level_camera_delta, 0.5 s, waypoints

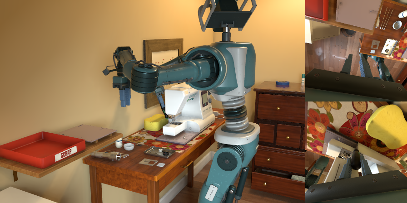R 55 436 1911, 32 95 -2, -20 9 97, 25. L -120 284 1293, 0 100 0, 51 0 86, 23. Base. Camera 1382, 0 21 98, 100 2 0

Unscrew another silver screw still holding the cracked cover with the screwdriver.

R501501500500500500475 L500500500500499500500 B500500501
